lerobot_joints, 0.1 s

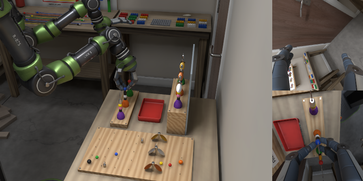R joints -23 10 95 -31 -85 -123, 540 -82 110, -4 3 -100, -80 59 5, 5, tips 0 -12 146, 12 14 147, -12 7 146. L joints 0 9 109 0 -102 0, 642 221 226, 83 0 -56, -56 0 -83, 126, tips 0 75 145, 12 -74 147, -12 -74 147. Torso joints 778. Base. Camera 126 -1176 826, 33 78 -53, 92 -40 -1
{"right_j1.pos": -22.9, "right_j2.pos": 10.4, "right_j3.pos": 94.5, "right_j4.pos": -31.5, "right_j5.pos": -84.7, "right_j6.pos": -123.3, "right_grip.pos": 4, "right_thumb_x.pos": 0.0, "right_thumb_y.pos": -11.6, "right_thumb_z.pos": 145.7, "right_index_x.pos": 11.5, "right_index_y.pos": 13.5, "right_index_z.pos": 147.3, "right_middle_x.pos": -11.5, "right_middle_y.pos": 6.7, "right_middle_z.pos": 146.3, "left_j1.pos": 0.1, "left_j2.pos": 8.7, "left_j3.pos": 109.4, "left_j4.pos": 0.1, "left_j5.pos": -102.3, "left_j6.pos": -0.1, "left_grip.pos": 100, "left_thumb_x.pos": 0.0, "left_thumb_y.pos": 75.2, "left_thumb_z.pos": 145.4, "left_index_x.pos": 11.5, "left_index_y.pos": -74.1, "left_index_z.pos": 146.5, "left_middle_x.pos": -11.5, "left_middle_y.pos": -74.1, "left_middle_z.pos": 146.5, "t1.pos": 778.4, "forward.pos": 0.0, "left.pos": 0.0, "turn_left.pos": 0.0}

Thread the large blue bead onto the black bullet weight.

{"right_j1.pos": -22.9, "right_j2.pos": 10.4, "right_j3.pos": 94.5, "right_j4.pos": -31.5, "right_j5.pos": -84.6, "right_j6.pos": -123.3, "right_grip.pos": 0, "right_thumb_x.pos": 0.0, "right_thumb_y.pos": -8.4, "right_thumb_z.pos": 144.6, "right_index_x.pos": 11.5, "right_index_y.pos": 9.2, "right_index_z.pos": 145.9, "right_middle_x.pos": -11.5, "right_middle_y.pos": 6.8, "right_middle_z.pos": 146.2, "left_j1.pos": 0.1, "left_j2.pos": 8.7, "left_j3.pos": 109.4, "left_j4.pos": 0.1, "left_j5.pos": -102.3, "left_j6.pos": -0.1, "left_grip.pos": 100, "left_thumb_x.pos": 0.0, "left_thumb_y.pos": 75.2, "left_thumb_z.pos": 145.4, "left_index_x.pos": 11.5, "left_index_y.pos": -74.1, "left_index_z.pos": 146.5, "left_middle_x.pos": -11.5, "left_middle_y.pos": -74.1, "left_middle_z.pos": 146.5, "t1.pos": 778.3, "forward.pos": 0.0, "left.pos": 0.1, "turn_left.pos": 0.0}
